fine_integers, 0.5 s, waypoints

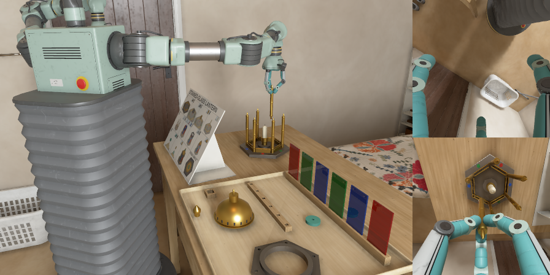R 479 -596 1046, -1 1 -100, -6 100 1, 6, tips 0 -9 146, 10 6 146, -11 6 146. L 410 188 1205, 0 0 -100, -98 -22 0, 142, tips 0 82 147, 71 -41 147, -71 -41 147. Base. Camera -936 -790 1371, 88 31 -35, 32 -95 -4
47927,-59648,104570,890,-31331,-213,627,0,-881,14560,990,604,14553,-1137,631,14565,40977,18840,120451,24505,-19651,-20,14210,0,8201,14657,7109,-4104,14653,-7108,-4103,14653,0,0,0

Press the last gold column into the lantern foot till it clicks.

51453,-60710,95888,903,-31377,-4,1083,0,982,13388,-1389,-706,12771,1351,-739,12693,40942,18829,120413,24496,-19643,-36,14210,0,8202,14656,7110,-4105,14653,-7109,-4104,14653,10,19,5
